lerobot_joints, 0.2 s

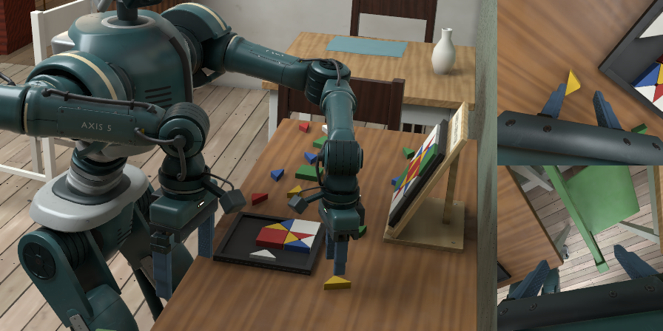R joints -14 112 16 106 110 -85 20, 386 -429 220, 0 0 -100, 0 -100 0, 110. L joints 82 5 -94 73 -96 83 -77, 485 -37 48, 1 0 -100, -56 83 0, 47. Torso joints 361. Base. Camera 857 -1276 818, -37 83 -41, 91 42 2
{"right_j1.pos": -14.3, "right_j2.pos": 111.7, "right_j3.pos": 15.9, "right_j4.pos": 105.5, "right_j5.pos": 110.4, "right_j6.pos": -85.0, "right_j7.pos": 20.3, "right_grip.pos": 100, "left_j1.pos": 82.4, "left_j2.pos": 4.5, "left_j3.pos": -94.2, "left_j4.pos": 72.8, "left_j5.pos": -96.3, "left_j6.pos": 83.1, "left_j7.pos": -77.2, "left_grip.pos": 42, "t1.pos": 360.7, "forward.pos": 0.0, "left.pos": 0.0, "turn_left.pos": 0.0}

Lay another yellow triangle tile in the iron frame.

{"right_j1.pos": -14.3, "right_j2.pos": 111.7, "right_j3.pos": 15.9, "right_j4.pos": 105.5, "right_j5.pos": 110.4, "right_j6.pos": -85.0, "right_j7.pos": 20.3, "right_grip.pos": 100, "left_j1.pos": 82.3, "left_j2.pos": 4.4, "left_j3.pos": -94.3, "left_j4.pos": 72.7, "left_j5.pos": -96.4, "left_j6.pos": 82.9, "left_j7.pos": -77.2, "left_grip.pos": 42, "t1.pos": 360.7, "forward.pos": 0.0, "left.pos": 0.1, "turn_left.pos": 0.0}
